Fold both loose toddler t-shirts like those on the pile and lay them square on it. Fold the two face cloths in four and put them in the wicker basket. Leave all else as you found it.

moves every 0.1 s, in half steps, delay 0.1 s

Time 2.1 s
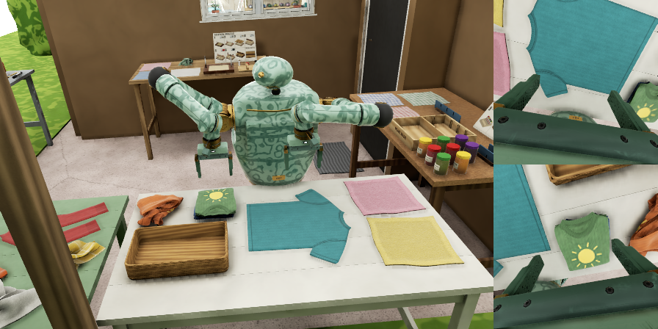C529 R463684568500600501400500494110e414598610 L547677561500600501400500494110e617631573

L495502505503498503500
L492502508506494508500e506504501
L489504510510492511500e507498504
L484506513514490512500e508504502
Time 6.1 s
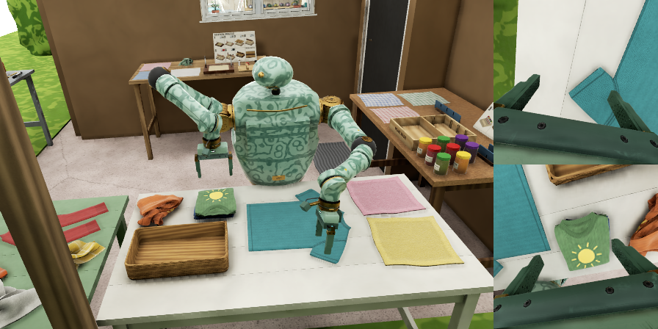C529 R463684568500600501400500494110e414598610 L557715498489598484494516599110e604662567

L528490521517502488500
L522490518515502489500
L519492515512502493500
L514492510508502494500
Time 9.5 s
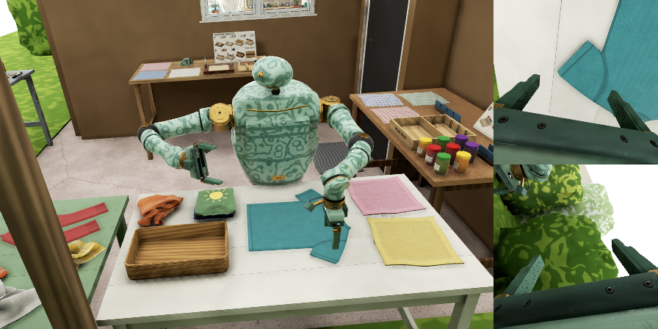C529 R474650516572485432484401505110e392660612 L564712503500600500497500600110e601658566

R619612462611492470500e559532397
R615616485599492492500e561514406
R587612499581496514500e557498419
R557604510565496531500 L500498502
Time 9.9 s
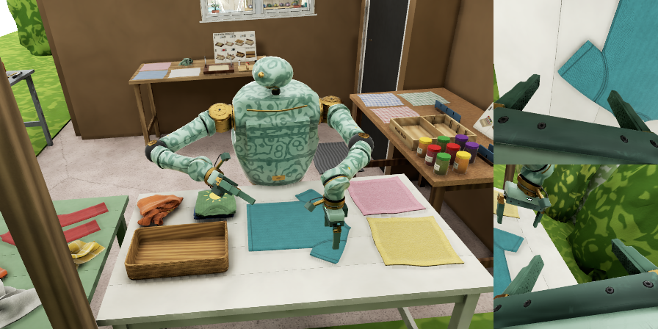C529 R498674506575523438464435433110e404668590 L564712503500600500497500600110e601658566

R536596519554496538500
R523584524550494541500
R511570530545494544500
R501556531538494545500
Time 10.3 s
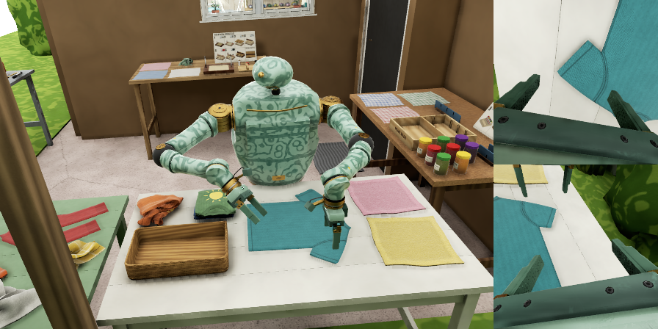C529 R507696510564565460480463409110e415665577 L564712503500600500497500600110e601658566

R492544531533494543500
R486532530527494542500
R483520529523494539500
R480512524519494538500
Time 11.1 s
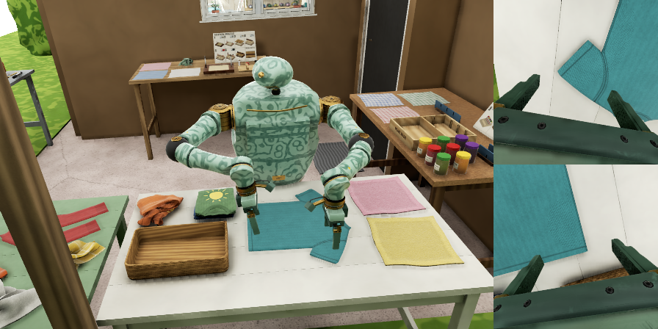C529 R501707520516598495500495400110e432652564 L564712503500600500497500600110e601658566

R486492507506496518500
R488494505503498513500
R493496504502498509500
R495496503
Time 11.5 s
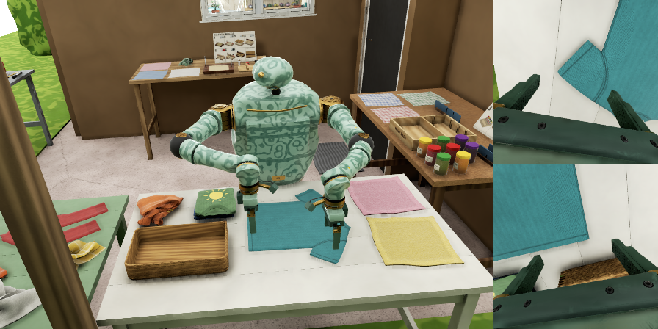C529 R498706521502600499503499400110e436647562 L564712503500600500497500600110e601658566

R498498501501500502500
hold
hold
hold
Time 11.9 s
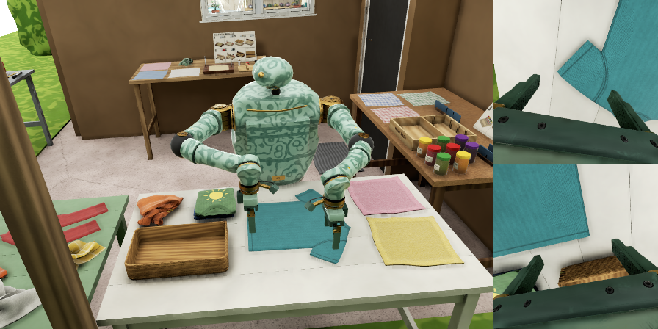C529 R497706521500600500503500400110e437647562 L564712503500600500497500600110e601658566

hold
hold
R501498502
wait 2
R500516500498500500460 L500512500500500500460
R498538500498500500460 L500528498500498500460
R499558498500500500460 L499542498500498500460
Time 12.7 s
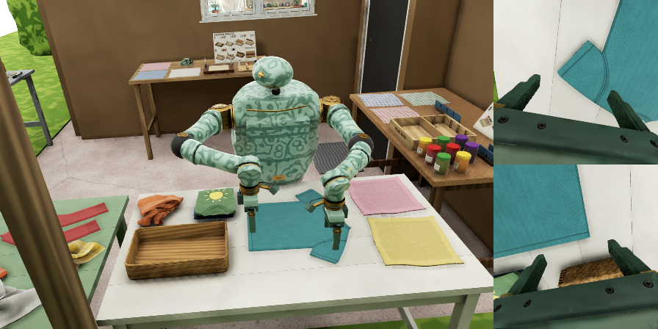C529 R497709522500600500503500400084e437647562 L564714503500600500497500600093e600658566

R499568496500500500470 L499550498500500500462
R500572498 L500554498
R500568498 L501550496
R500554498 L500538498
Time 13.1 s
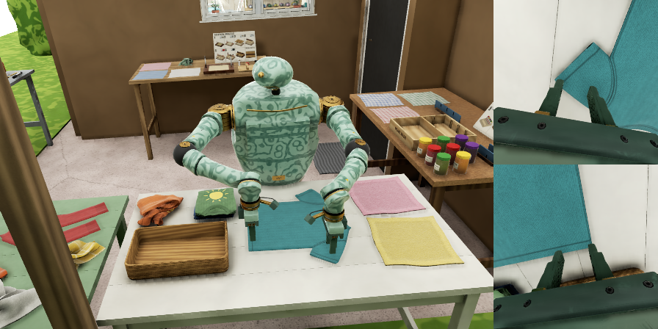C529 R497724521500600500503500400040e438656562 L564726502500600501497499600040e598664566

R499536498 L500526500
R498516500 L500512500
R500504502
hold
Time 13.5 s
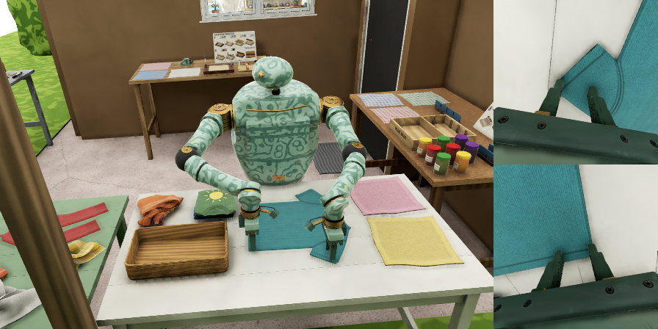C529 R497731520500600500503500400040e439662562 L564731502500600500497500600040e596667566

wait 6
R500502500 L500502502
R500504500 L500504502
R501506502 L500504502
R500504502 L500504500
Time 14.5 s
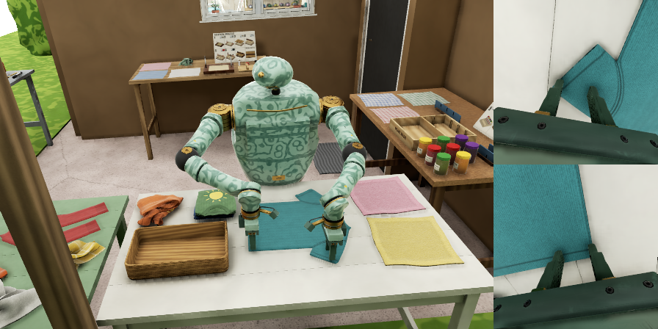C529 R497731520500600500504500400040e439662562 L564731502500600500497500600040e596667566

R500504502 L500506500
R500504500 L500504502
R500506500 L500504502
L502504500
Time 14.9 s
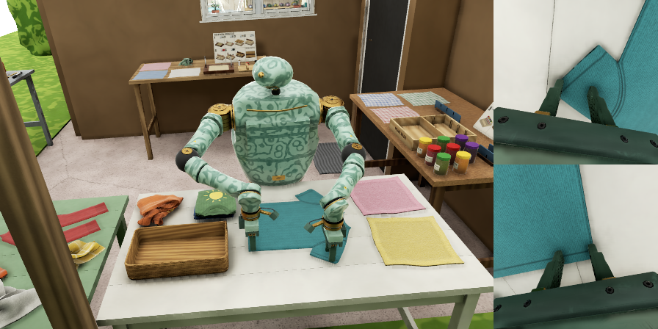C529 R497732520500600500504500400040e439663562 L564733502500600500497500600040e595668567

hold
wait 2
R501502502 L500500502
R500504502 L500504502
L500506500
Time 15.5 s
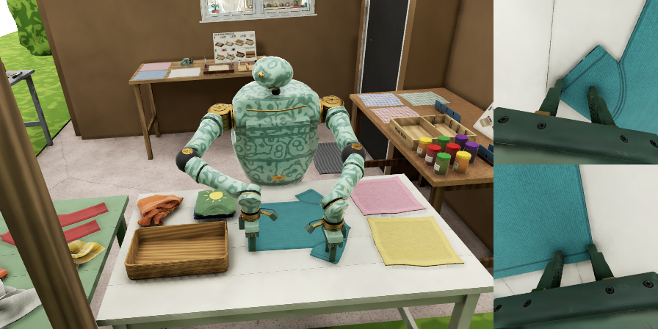C529 R497733520500600500503500400040e439663562 L564733502500600500497500600040e595668567

L500506500
R500504500
R500506500
hold
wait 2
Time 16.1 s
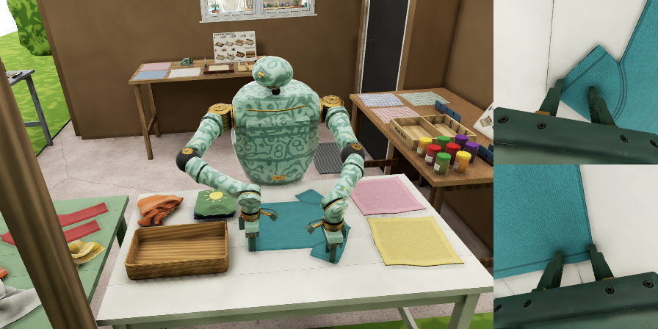C529 R497733520500600500503500400040e440663562 L564734502500600500497500600040e595669567

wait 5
R500504502500500500490 L500506502500500500490
R501504504500500500490 L501506504500500500490
R500506506498502500490 L500506508500500500490
R500504510498502500490 L500506510500500500490
R499504512500500500490 L501506511502500500490
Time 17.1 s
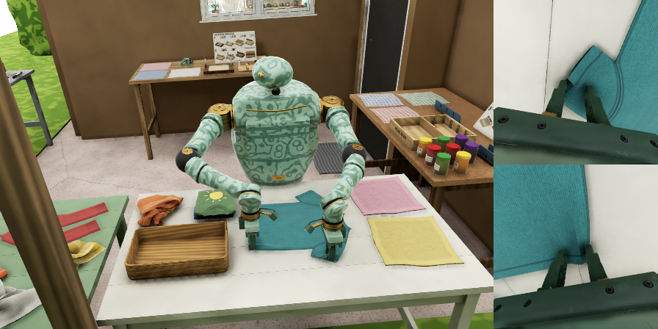C529 R497733521500600500503500400022e439663562 L564734503500600499497501600020e596669567

R500506510500500500490 L501506511502500500490
R500506510500500500494 L499506512500500500495
R499506512500498500495 L499506512500500500495
R500506510 L501506511
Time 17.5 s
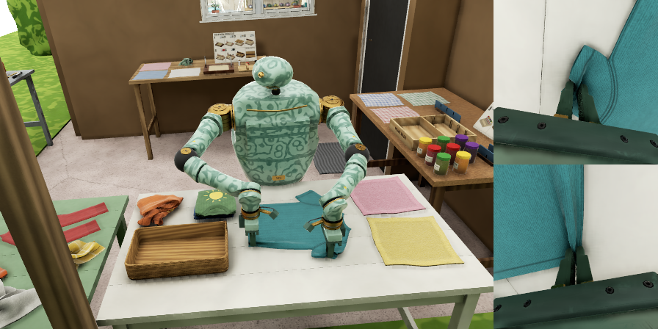C529 R497733523500600499503499400004e438663563 L564734505500600499497501600004e599669567

R498506508502500500500 L500506508
hold
R499506504502500500490 L501508504502500500490
hold
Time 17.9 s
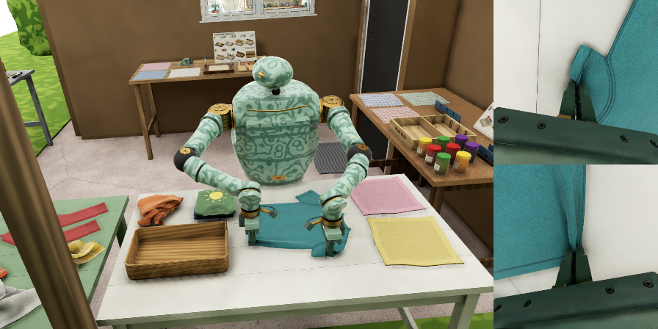C529 R497733524500600499503499400003e437663563 L564734506500600499497501600005e601669568

R500504502500500500500 L501506502
hold
hold
R500500502 L501492504504500499500
R499496504 L502476509506500500500
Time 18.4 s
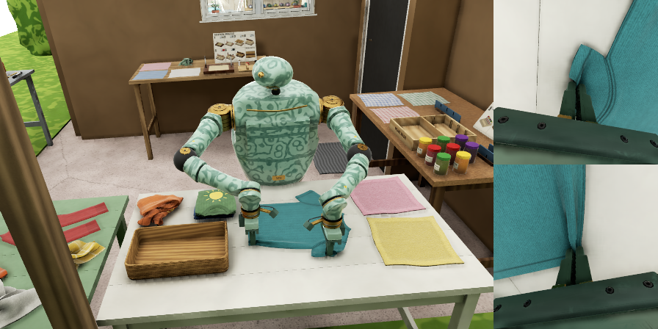C529 R497733524500600499503499400003e437663563 L564734506500600499497501600004e601669568

R501490504 L501460513506498500500
R501486504 L501450519506500500500
R501484502496500501500 L500450525502500500500
R500486502489500501500 L499456531494500499500
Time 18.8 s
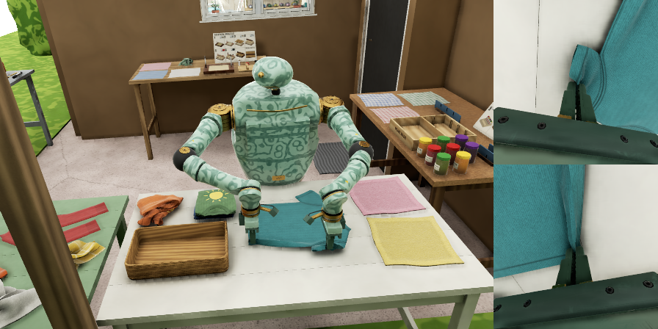C529 R497731525500600500503500400003e437662563 L564726508500600504497496600004e603666567

R499488506485500500500 L499462537490500500500
R500488508484500498500 L500468543490500500500
R500488508482500498500 L499476545488500499500
R500490508482500500500 L499482547486500499500
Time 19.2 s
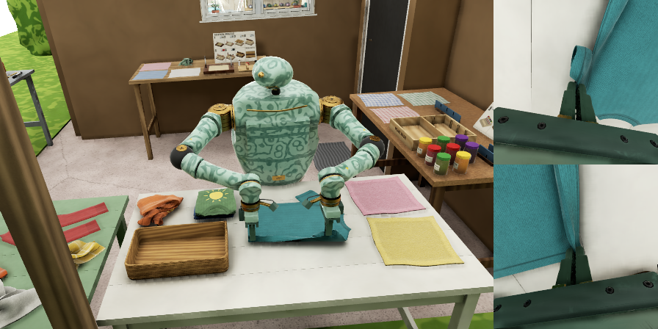C529 R497729526500599490503490401003e434660564 L564718516501600497497503600004e614662570

R500492510482500500500 L498488549486500499500
R501492511480500499500 L498490549484500498500
R499494512482500500500 L498494549484500500500
R499498512482500500500 L498498551484500500500
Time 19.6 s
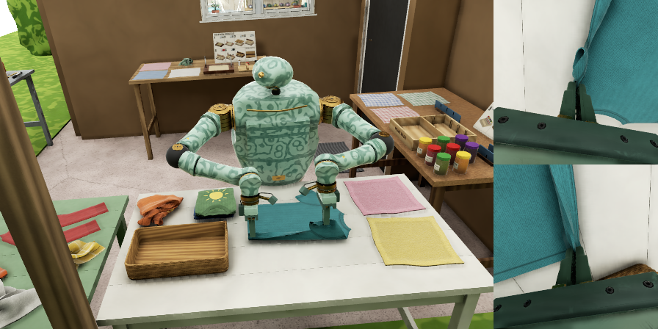C529 R497727527501597475503475403003e430660566 L564714526502599485497515599004e623661574

R500500510482500500500 L500506551486500499500
R500500510482500500500 L498512549488500499500
R500502510482500500500 L499520547488500499500
R500502510482500498500 L499524545486500499500
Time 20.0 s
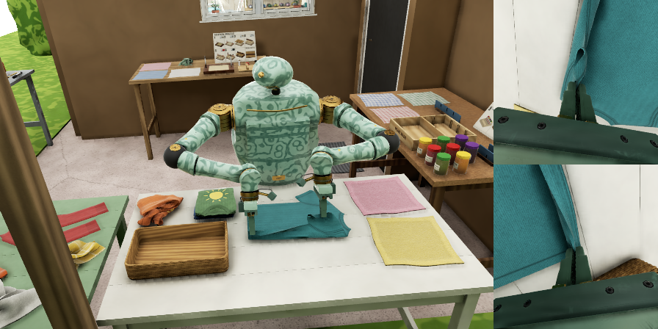C529 R497727530502593462503462407003e427661568 L563715537502597474497526596004e630661577

R499502512484500498500 L500526543486500499500
R499504512484500500500 L499530539488500499500
R500506510484500500500 L500536535490500500500
R500506510486500499500 L499538531490500500500
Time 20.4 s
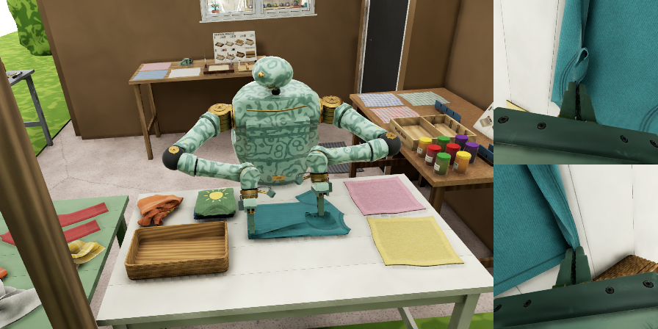C529 R497727532503587451502451413003e425664569 L563721547503593464497536593004e632666580

R500506510488500499500 L499532522492500498500
R500504506492500500500 L500524516494500499500
R501502504
hold
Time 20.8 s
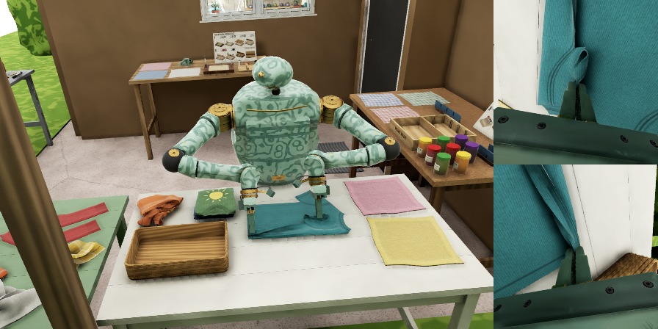C529 R497729534504582443502443418003e424667571 L563728552503591459498541591004e633671582

L500500500
hold
hold
R500498500498500500500
hold
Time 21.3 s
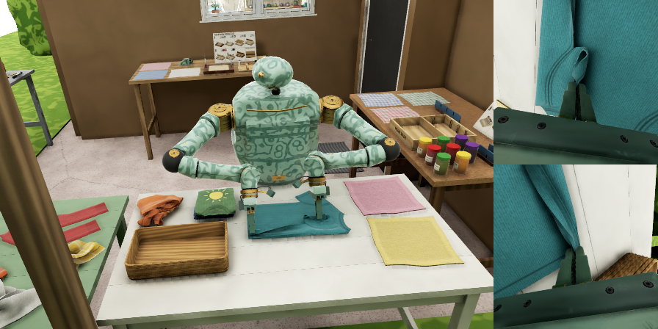C529 R497729534504582443502443418003e425667571 L563729552503591459498542591004e633672582

L500500500
hold
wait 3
R498498508 L501498504498500501500
R497496514 L502496509
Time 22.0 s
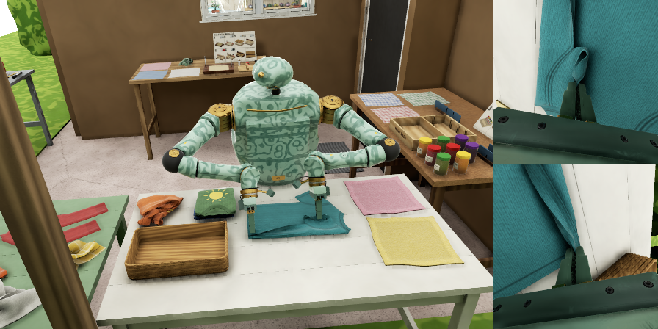C529 R497729534504582443502443418003e424667571 L563729552503591459498541591004e633672582

R500496510
hold
hold
hold
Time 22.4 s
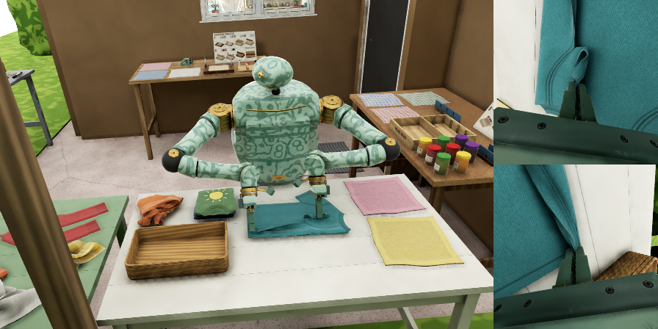C529 R497728536504582443502443418003e424667571 L563729553503591458497542591004e633672583

R498494510502500500527 L499494512500500500526
R498490518506498501500 L499490522502500499500
R499488529512500501500 L498486533508500500500
R501490537518500500500 L497484538514500501500
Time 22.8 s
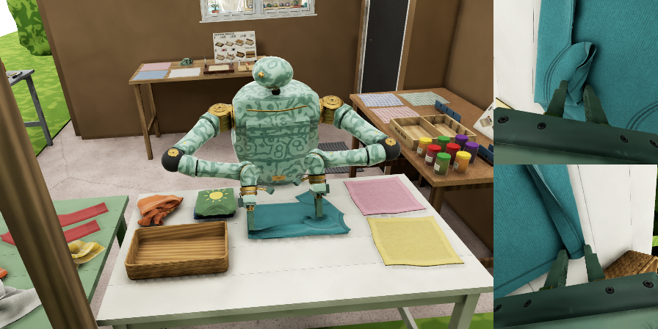C529 R496727538504583445503445417030e424666571 L563728555503591459497542591030e633671582

R501488537522500501500 L499484537516500500500
R500484533524500502500 L499482531518500500500
R499482529524500502500 L498480526518500502500
R500480525524500502500 L500480525518500502500
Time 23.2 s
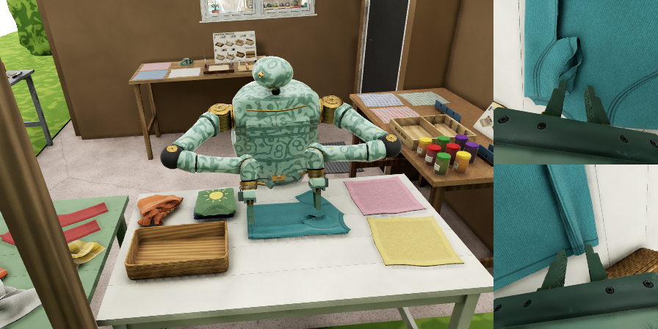C529 R496725545503591458503458409030e423662570 L563724563502595469497531595030e633667581

R501478523524500502500 L501478521518500500500
R501476521526500502500 L500476518520500501500
R500472516527500500500 L499474514520500501500
R500470515525500500500 L500474510518500500500
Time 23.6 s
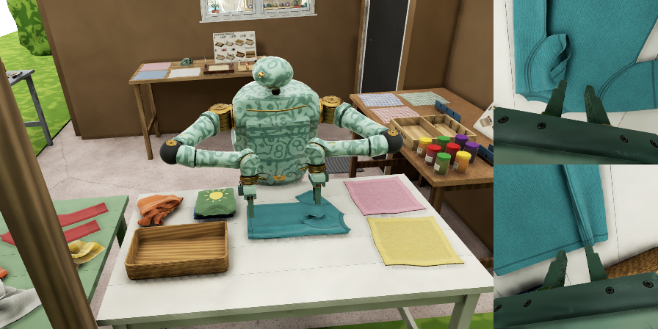C529 R496720550501597476503476403030e424657569 L563720568501599483497517599030e634662581

R500476510518500500500 L498480508514500501500
R500482506512500501500 L499486504510500500500
R500490502508500502500
L500496500
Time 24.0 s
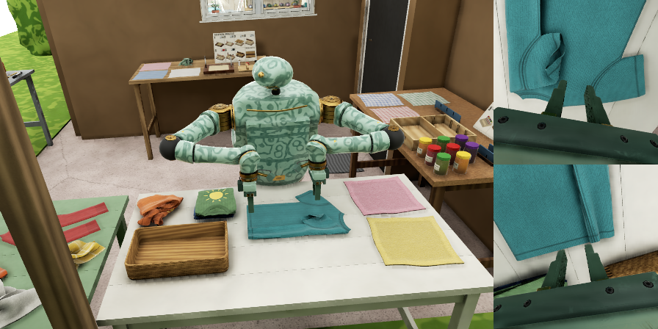C529 R496715552501600490503490401030e425652568 L562715569501600494497506600030e634658580

hold
hold
B499500500
B490500500
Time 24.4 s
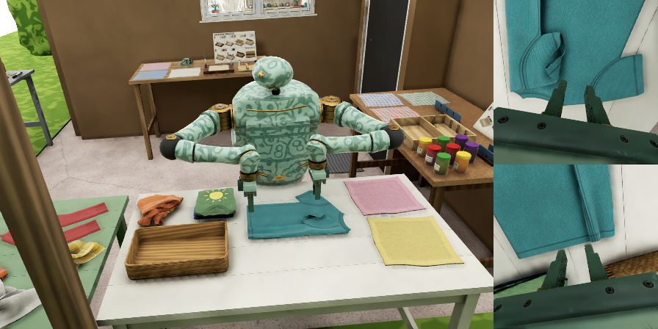C529 R496715552500600492504492400030e425652568 L562715569501600495497505600030e634658580

B476500500
B462500500
R500494508 B455500500
B456500500
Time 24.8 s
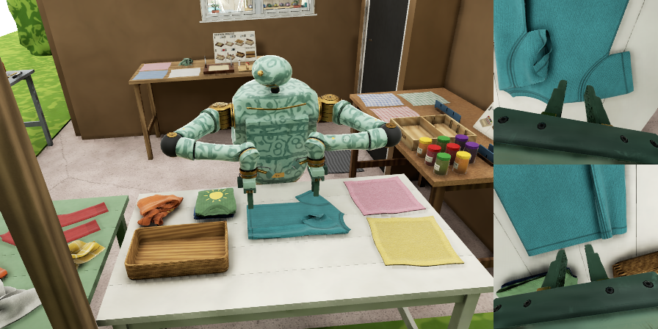C529 R495715561500600492504492400030e424652578 L562715578501600495497505600030e633658589

B466500500
B483501500
hold
hold
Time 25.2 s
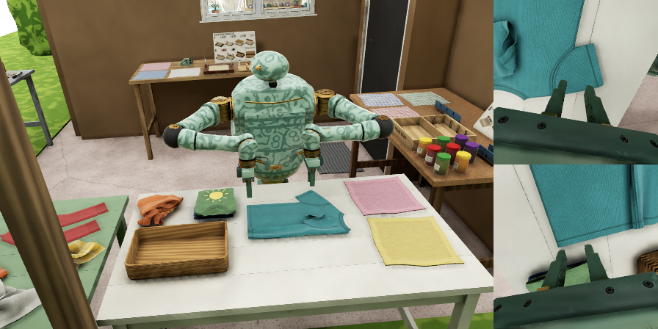C529 R494714577500600491504491400030e423652592 L561714594501600494497506600030e632658604

hold
hold
hold
hold
